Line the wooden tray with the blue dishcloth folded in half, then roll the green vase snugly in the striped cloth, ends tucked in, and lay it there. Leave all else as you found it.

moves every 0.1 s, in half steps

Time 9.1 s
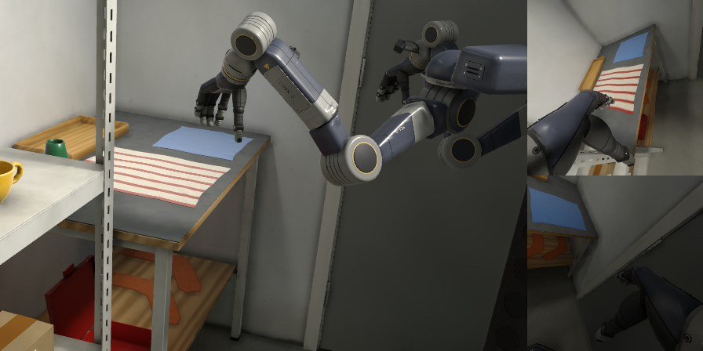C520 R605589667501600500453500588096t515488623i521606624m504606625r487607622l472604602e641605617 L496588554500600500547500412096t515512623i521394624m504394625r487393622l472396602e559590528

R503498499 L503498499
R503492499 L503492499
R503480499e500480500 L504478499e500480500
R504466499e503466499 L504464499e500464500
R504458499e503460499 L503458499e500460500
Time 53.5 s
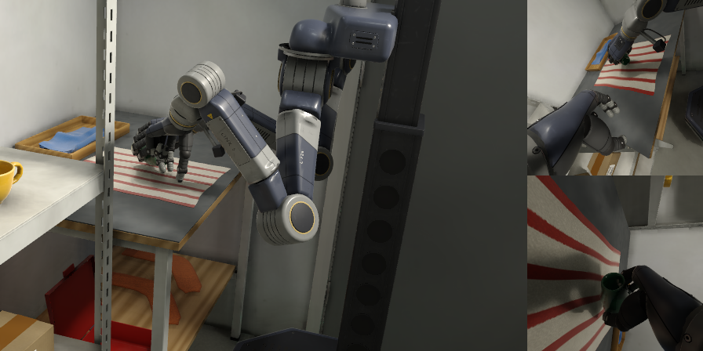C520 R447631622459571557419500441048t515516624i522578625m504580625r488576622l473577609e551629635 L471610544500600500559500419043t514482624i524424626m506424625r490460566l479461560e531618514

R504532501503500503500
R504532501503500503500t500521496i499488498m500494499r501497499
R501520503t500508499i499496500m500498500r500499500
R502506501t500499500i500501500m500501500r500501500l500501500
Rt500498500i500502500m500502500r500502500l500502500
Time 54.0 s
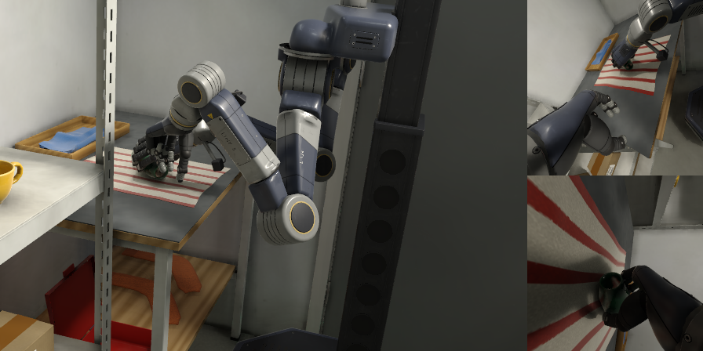C520 R447637622457568559419500441051t515514624i521579625m504581625r488576621l473577609e553630639 L471610544500600500559500419043t514482624i524424626m506424625r490460566l479461560e531618514

Rt500497500i500503500m500503500r500503500l500504500
Rt500497500i500504500m500504500r500504500l500505500
Rt500495500i500504500m500504500r500507500l500509500
Rm500501500l500506500
Rt500498500
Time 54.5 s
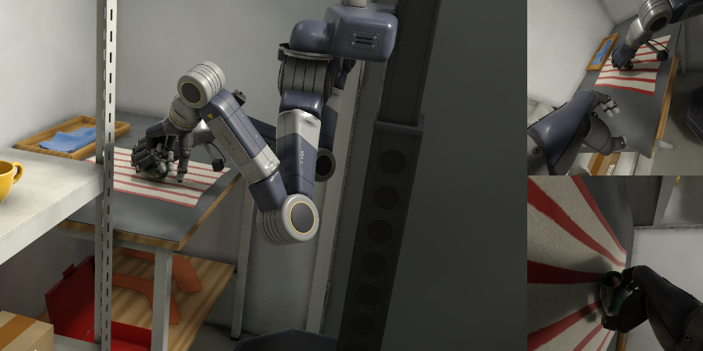C520 R447638622457569559419500441061t515509624i521584625m504586625r488584621l472587609e553631639 L471610544500600500559500419043t514482624i524424626m506424625r490460566l479461560e531618514

hold
Rt500497500i500503500m500502500r500503500l500503500
Rt500489500i500512500m500511500r500512500l500508498
Rm500511500l500507498
Rl500507497
hold
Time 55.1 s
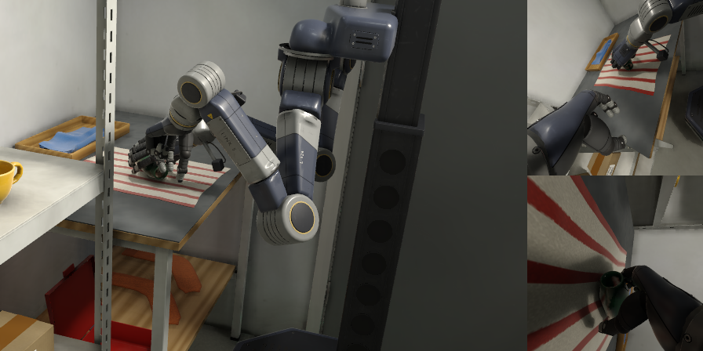C520 R447638622457569559419500441082t515499624i521596625m504595625r488596621l472594607e553631639 L471610544500600500559500419043t514482624i524424626m506424625r490460566l479461560e531618514

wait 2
Rl500499500
hold
Rl500499501
Rl500499501
hold
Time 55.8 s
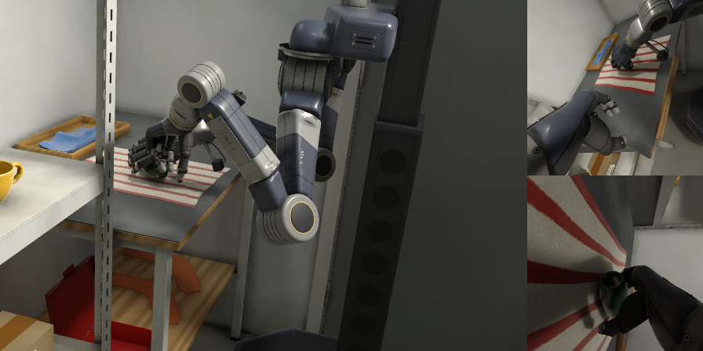C520 R447638622457569559419500441084t515497624i521596625m504596625r488597621l472596607e553631639 L471610544500600500559500419043t514482624i524424626m506424625r490460566l479461560e531618514

Rl500501500
hold
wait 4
R499462502
R496424505498500499500 L503500505500502500500
R481418526486502491500e457470442 L505504523500516500500
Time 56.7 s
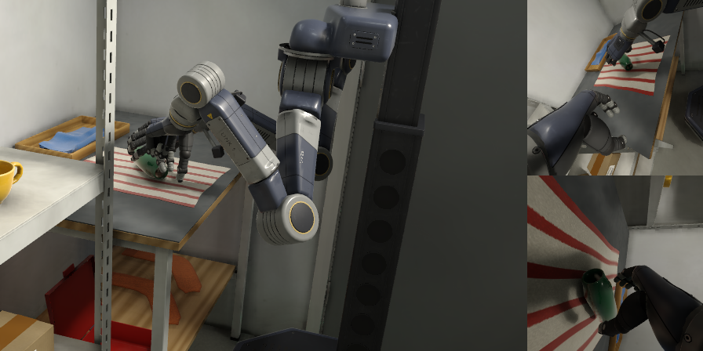C520 R446627623458570557419500441084t515497624i521596625m504596625r488597621l472596607e551629635 L471611545500600500557500418043t514482624i524424626m506424625r490460566l479461560e531618514

R463432549472506483500e435456433 L506508542500530500500e492492493
R453456563465508478500e417448444 L506512552500538500500e495480477
R449478568461506477500e408446465 L507514557500540500500e492476472
R448486570461506477500e403442482 L507514557500540500500e483476476
R448488570461508477500e399436495 L509512557502540501500e476474478
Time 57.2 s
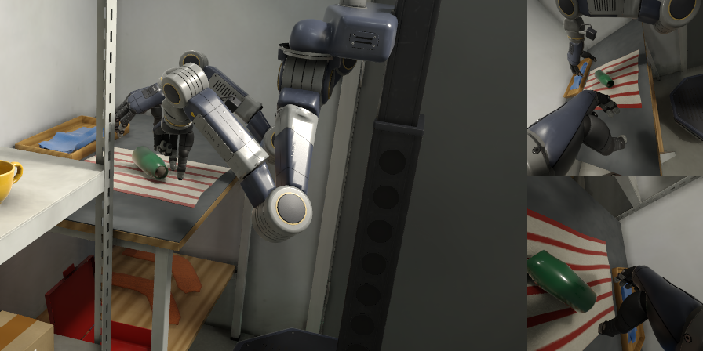C520 R432619640480593531415499447084t515497624i521596625m504596625r488597621l472596607e528615623 L472615560500600500523500403043t514482624i524424626m506424625r490460566l479461560e527613508

R449490568461508477500 L509514557502540501500e471476480
R448494570461508479500 L508518561502540501500e463474484
R445512575464506482500 L509532572502536501500e460488500
R444532577471504485500 L510546581502530501500
R456548566484504491500 L509554576500516500500
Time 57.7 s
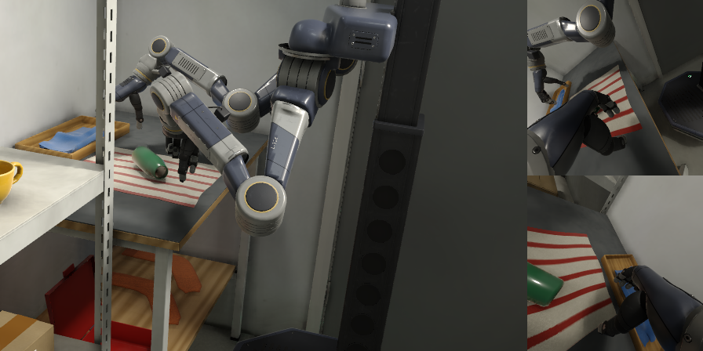C520 R417624658499600500412499453084t515497624i521596625m504596625r488597621l472596607e502598633 L474624579500600500490500401043t514482624i524424626m506424625r490460566l479461560e517610507

R470554547 L509554564500504500500
R488536524 L507532536
R498510506
hold
L502498501
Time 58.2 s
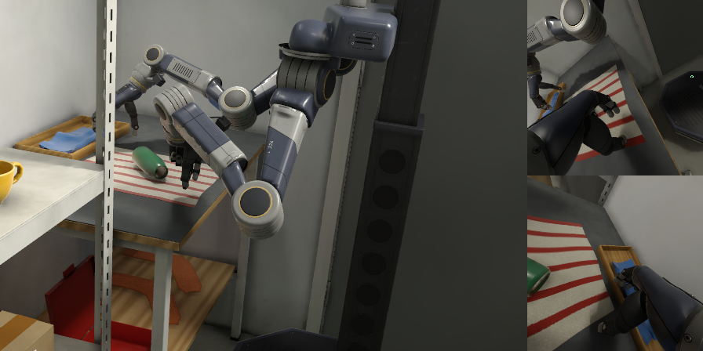C520 R414630662499600499412499453084t515497624i521596625m504596625r488597621l472596607e499598639 L475630585500600501489501401043t514482624i524424626m506424625r490460566l479461560e516614512

hold
Rt500499500i500502500m500501500r500499500
R504500501t500496500i501505500m501503500r500483498l501494502
Rt500493499i502507499m502507500r501455482l504466501
Rt500492499i502506499m502508500r502448458l507446480
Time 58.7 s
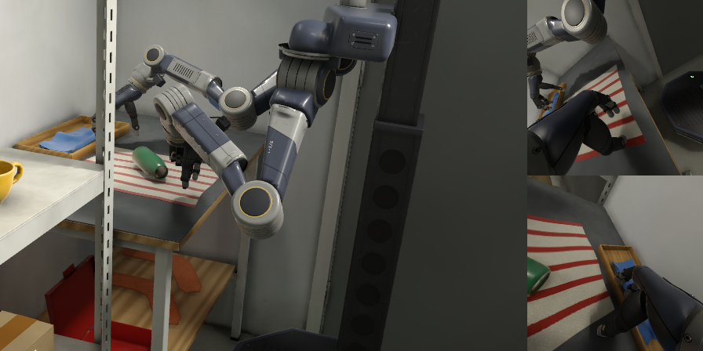C520 R414630662499600499412499453095t515492624i523602625m505601625r488562611l475571611e499598639 L475630586500600501490501401043t514482624i524424626m506424625r490460566l479461560e516614512

Ri501504499m501507500r502465453l505454454
Rl503480456
Ri500501500
Rl500502493
Rr500500498l500501497
Rr500500498l500501497
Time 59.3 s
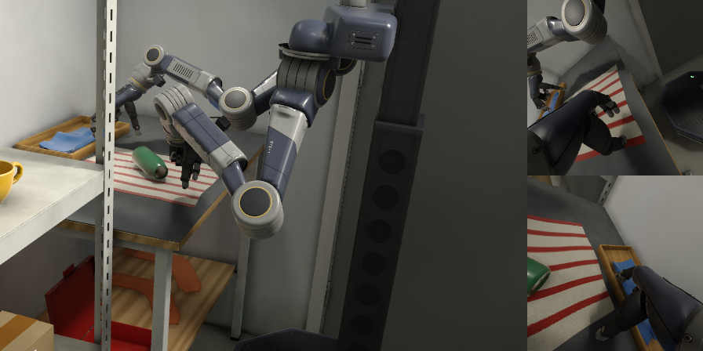C520 R414630662499600499412499453096t515488623i524606624m506606625r490539569l479539561e499598639 L475630586500600501490501401043t514482624i524424626m506424625r490460566l479461560e517614512

Rt500508501i500496501m500496500r500501496
R502502501t500509501i500489501m500489500 L502502501
R504504499t500511501i500487501m500488500 L501506503
R504506499t500513500i500488500m500488500 L503508503
R504510499t500513500i500489500m500488500 L503510503
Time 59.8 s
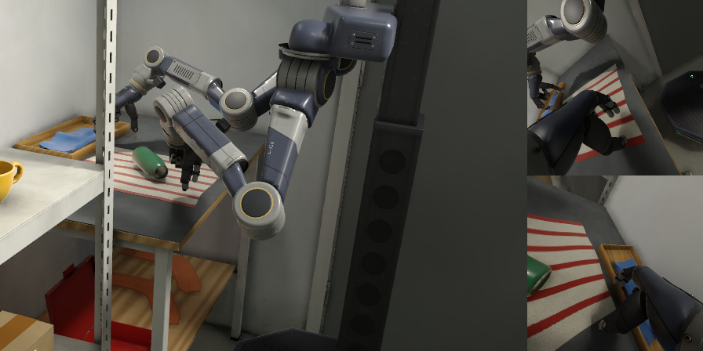C520 R415631662499600499412499453076t515501624i523592626m506593625r490540566l479539559e500598639 L475631586500600501490501401043t514482624i524424626m506424625r490460566l479461560e517615512

R504516499t500513500i500489500m500488500 L503516503501502503500
R502522501t500507500i500489500m501488500 L503522503
R502526501t500505500i500496500m501495500 L502526501500500500500
R502526501t500503500i500495500m500495500 L502528501
R502526501t500503500 L502528501
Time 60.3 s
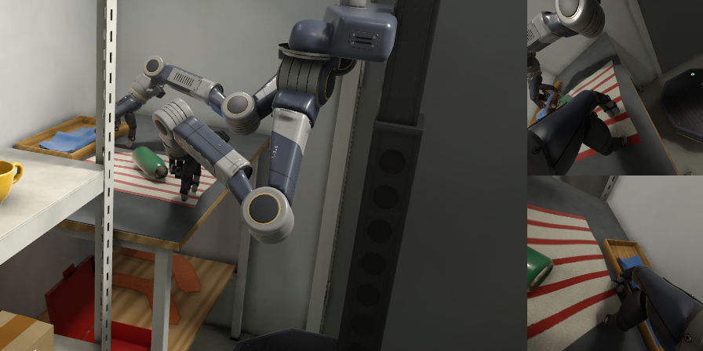C520 R415638662499600499412499453049t515514624i523578626m506578625r490540566l479539559e501601640 L475639586500600501489501401043t514482624i524424626m506424625r490460566l479461560e521617514

R504524501t501500500i500499500m500499500 L501524503
R503516503t500507499i500497499m500496499r500500499l500500499e501500498 L502514501
Rt501513499i500493499m500494499r500500497l500500497 L502510501e499496496
Rt501513498m500493498l501500497 Lt501500501e499496496
R500508500t501518497i499491499m500491498r500500497 Lt502497501i500502500m500502500
